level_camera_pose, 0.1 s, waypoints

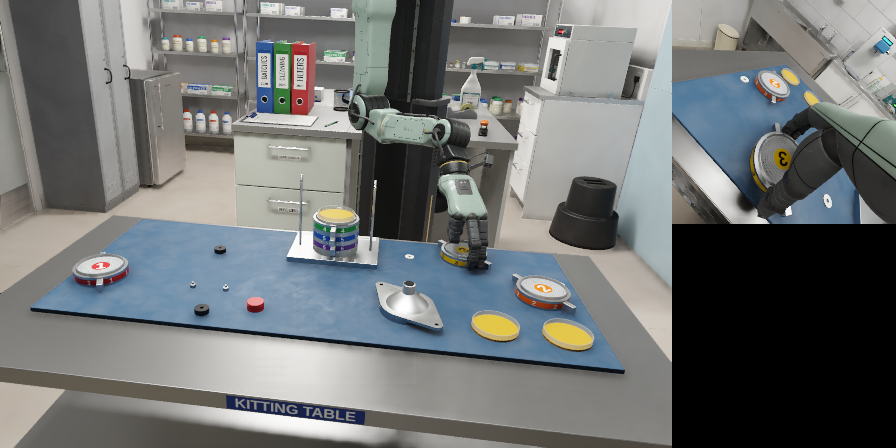R 308 478 1044, 0 100 0, 13 0 -99, 112, tips 19 -9 148, 31 122 150, 8 122 150, -13 48 79. Base. Camera 510, 2 38 92, 100 -4 0
R577620511500600500513500401112t500500500i500500500m500500500r500500500 B500500500

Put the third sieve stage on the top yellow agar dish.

R577619511500600500513500401105t500505500i500496500m500496500r500500499
